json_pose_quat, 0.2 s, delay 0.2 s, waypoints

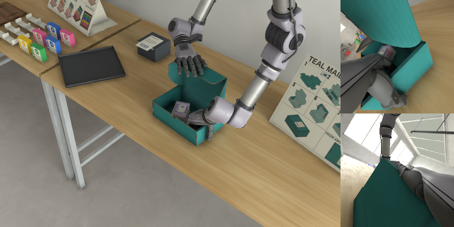R 50 -69 988, 16 53 -83, 32 77 55, 30, tips 55 104 74, 30 143 97, 5 154 101, -20 145 98, -44 121 87. L 92 72 838, 0 3 -100, -3 100 3, 52, tips 15 -13 124, 23 -80 126, 5 -80 125, -14 -81 122, -35 -81 109. Base. Camera 757 937 1915, -38 -64 -67, -86 51 0
{"right": {"position": [0.050, -0.069, 0.988], "rotation": [0.030, 0.181, 0.940, 0.287], "gripper": 0.030, "thumb": [0.055, 0.104, 0.074], "index": [0.030, 0.143, 0.097], "middle": [0.005, 0.154, 0.101], "ring": [-0.020, 0.145, 0.098], "little": [-0.044, 0.121, 0.087]}, "left": {"position": [0.092, 0.072, 0.838], "rotation": [0.002, 0.013, -1.000, -0.014], "gripper": 0.052, "thumb": [0.015, -0.013, 0.124], "index": [0.023, -0.080, 0.126], "middle": [0.005, -0.080, 0.125], "ring": [-0.014, -0.081, 0.122], "little": [-0.035, -0.081, 0.109]}, "base": [0.000, 0.000, 0.000]}

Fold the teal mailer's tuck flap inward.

{"right": {"position": [0.042, -0.071, 0.986], "rotation": [-0.018, 0.198, 0.942, 0.269], "gripper": 0.029, "thumb": [0.054, 0.104, 0.074], "index": [0.031, 0.143, 0.096], "middle": [0.005, 0.153, 0.102], "ring": [-0.020, 0.145, 0.097], "little": [-0.044, 0.121, 0.086]}, "left": {"position": [0.092, 0.072, 0.832], "rotation": [-0.001, 0.015, -1.000, -0.019], "gripper": 0.058, "index": [0.024, -0.085, 0.126], "middle": [0.005, -0.087, 0.127], "ring": [-0.014, -0.080, 0.122], "little": [-0.035, -0.080, 0.109]}}
